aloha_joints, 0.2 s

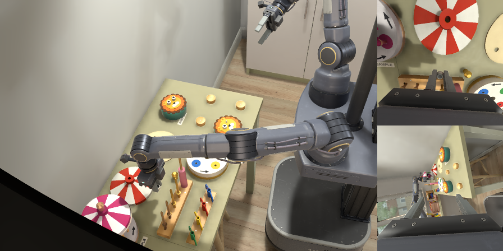R joints 34 14 -16 112 52 83 128, 371 -292 222, 39 85 -34, -14 -31 -94, 80. L joints 27 63 30 35 133 -86 -15, 624 423 76, -7 0 -100, -13 -99 0, 16. Torso joints 445. Camera 210 1127 1336, 23 -61 -76, -96 -25 -8
[0.465, 1.107, 0.526, 0.615, 2.314, -1.499, -0.265, 0.15, 0.598, 0.240, -0.276, 1.963, 0.903, 1.457, 2.239, 0.72, 0.445]

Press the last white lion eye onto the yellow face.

[0.399, 1.081, 0.533, 0.696, 2.309, -1.501, -0.159, 0.12, 0.598, 0.240, -0.276, 1.963, 0.903, 1.457, 2.239, 0.72, 0.445]
